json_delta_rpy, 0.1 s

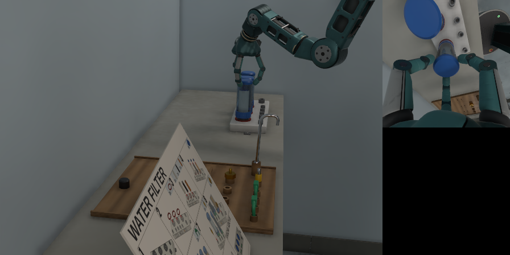R 498 -139 174, 0 0 -100, -78 63 0, 55, tips 0 -36 152, 31 18 153, -31 18 153. Base. Camera -17 1489 554, 38 -87 -31, -91 -41 1

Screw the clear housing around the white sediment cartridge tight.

{"arm": {"rotation": {"roll": 0.0, "pitch": 0.1, "yaw": -3.7}, "grip": 0.26, "middle": {"middle_x": 1.0, "middle_y": -0.5, "middle_z": -0.5}}}
